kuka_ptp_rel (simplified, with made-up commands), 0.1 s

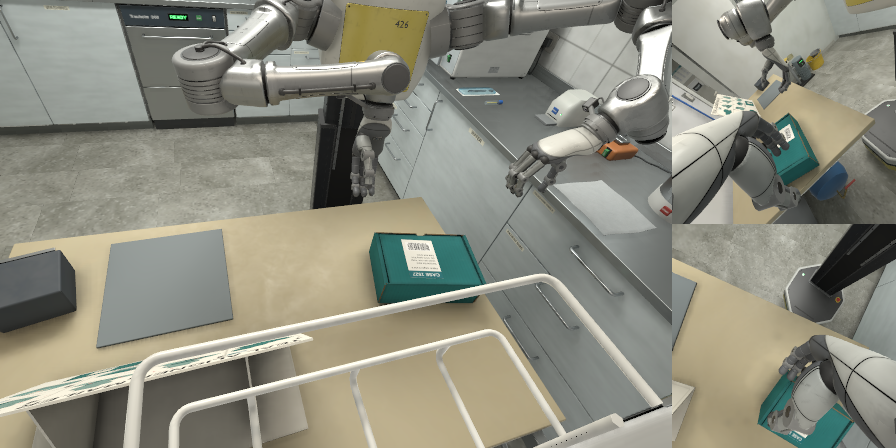R joints 76 44 -61 119 -109 98 90, 521 -87 204, 81 -5 -58, -58 4 -82, 56, tips 13 15 134, 25 87 135, 6 87 135, -11 88 132. L joints 106 83 -124 102 -27 48 91, 551 279 241, 7 -1 -100, -2 100 -1, 57, tips 13 -14 134, 25 -88 136, 6 -87 135, -11 -88 131. Torso joints 807. Base. Camera 1089 -269 686, -68 16 -72, 11 99 12

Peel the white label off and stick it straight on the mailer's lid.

R: GRIP(56.5)
L: PTP_REL {A1 0.00, A2 0.03, A3 0.01, A4 -0.03, A5 0.01, A6 0.06, A7 -0.02}
L: GRIP(57.0)
